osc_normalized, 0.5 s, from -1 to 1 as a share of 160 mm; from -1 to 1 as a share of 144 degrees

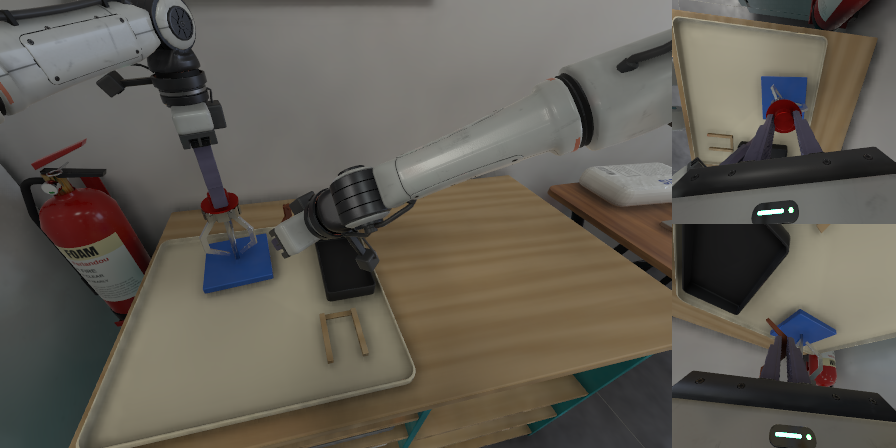R 563 46 106, 54 46 -71, -63 78 2, 10. L 611 157 191, 0 -1 -100, 94 34 0, 35. Base. Camera 155 -10 470, 77 -9 -63, -12 -99 0

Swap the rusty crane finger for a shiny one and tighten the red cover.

[0.000, 0.000, 0.000, 0.000, 0.000, 0.000, 1.00, 0.004, -0.003, -0.001, 0.000, 0.001, -0.447, 1.00, 0.000, 0.000, 0.000]
